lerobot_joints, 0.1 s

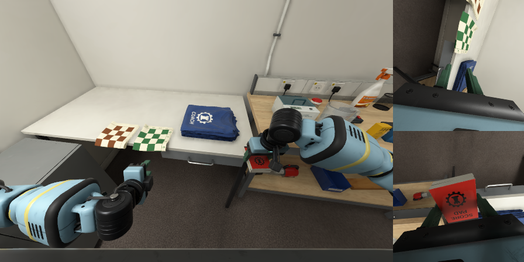R joints 80 51 -66 119 67 -96 62, 449 -234 992, 21 0 -98, -1 100 -1, 73. L joints 76 50 -96 144 -4 -96 3, 411 185 981, 87 3 -50, 50 -1 87, 34. Torso joints 485. Base. Head 0 42. Camera 138 0 1415, 74 0 -67, 0 -100 0
{"right_j1.pos": 80.5, "right_j2.pos": 50.7, "right_j3.pos": -66.1, "right_j4.pos": 119.1, "right_j5.pos": 67.3, "right_j6.pos": -95.8, "right_j7.pos": 61.5, "right_grip.pos": 67, "left_j1.pos": 75.6, "left_j2.pos": 49.8, "left_j3.pos": -95.8, "left_j4.pos": 143.9, "left_j5.pos": -3.8, "left_j6.pos": -95.7, "left_j7.pos": 3.0, "left_grip.pos": 31, "t1.pos": 485.3, "forward.pos": 0.0, "left.pos": 0.0, "turn_left.pos": 0.0, "pan.pos": 0.0, "tilt.pos": 41.9}

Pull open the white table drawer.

{"right_j1.pos": 80.6, "right_j2.pos": 50.5, "right_j3.pos": -66.1, "right_j4.pos": 118.8, "right_j5.pos": 67.3, "right_j6.pos": -95.9, "right_j7.pos": 61.4, "right_grip.pos": 58, "left_j1.pos": 75.6, "left_j2.pos": 50.0, "left_j3.pos": -95.7, "left_j4.pos": 143.7, "left_j5.pos": -3.7, "left_j6.pos": -95.4, "left_j7.pos": 3.0, "left_grip.pos": 31, "t1.pos": 485.4, "forward.pos": -39.6, "left.pos": 2.6, "turn_left.pos": -3.3, "pan.pos": -0.1, "tilt.pos": 41.9}
